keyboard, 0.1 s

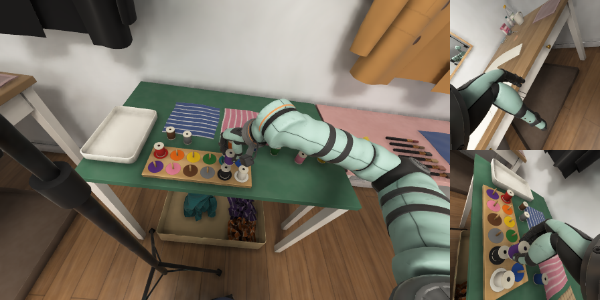R 53 383 314, 1 100 0, -66 1 75, 22, tips 12 20 105, 17 54 105, 3 54 106. L -590 319 0, 0 100 0, 90 0 -44, 81, tips 13 10 103, 18 -89 104, 3 -89 105. Base. Head -20 32. Camera 486, 8 75 65, 99 -11 0

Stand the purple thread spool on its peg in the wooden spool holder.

R> a18 w1 x15
